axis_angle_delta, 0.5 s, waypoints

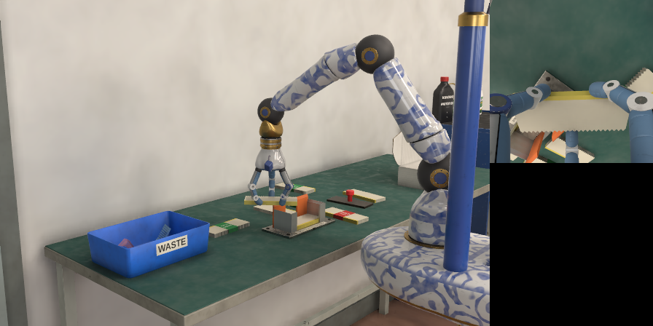R 492 149 934, -1 1 -100, 99 15 -1, 67, tips 0 -38 146, 33 14 145, -44 27 146. Base. Camera -591 1356 1387, 68 -70 -21, -71 -70 -1

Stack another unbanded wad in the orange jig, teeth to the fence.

position: -1.2 -9.0 0.4; rotation: 0.00 -0.01 1.00 36.5; gripper: 5.2; thumb: 0.0 0.9 -0.3; index: -1.3 0.2 -0.3; middle: 2.2 -1.5 -0.4
base: 0.0 0.0 0.0
